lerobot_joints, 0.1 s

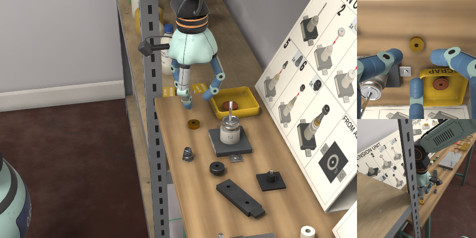R joints -4 5 112 -1 51 -55, 398 30 75, 0 0 -100, 50 86 0, 37, tips 0 -27 147, 23 13 146, -23 13 146. Torso joints 157. Camera 222 -965 703, 12 82 -56, 99 -16 -3
{"j1.pos": -4.2, "j2.pos": 5.2, "j3.pos": 112.0, "j4.pos": -0.7, "j5.pos": 51.5, "j6.pos": -55.1, "grip.pos": 26, "thumb_x.pos": 0.0, "thumb_y.pos": -26.6, "thumb_z.pos": 146.7, "index_x.pos": 22.5, "index_y.pos": 13.5, "index_z.pos": 146.2, "middle_x.pos": -23.1, "middle_y.pos": 13.4, "middle_z.pos": 146.2, "t1.pos": 157.1}

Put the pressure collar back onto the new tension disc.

{"j1.pos": -4.1, "j2.pos": 6.0, "j3.pos": 112.6, "j4.pos": -0.7, "j5.pos": 50.1, "j6.pos": -55.2, "grip.pos": 26, "thumb_x.pos": 0.0, "thumb_y.pos": -26.0, "thumb_z.pos": 146.7, "index_x.pos": 22.2, "index_y.pos": 13.4, "index_z.pos": 146.2, "middle_x.pos": -23.2, "middle_y.pos": 13.4, "middle_z.pos": 146.2, "t1.pos": 157.1}
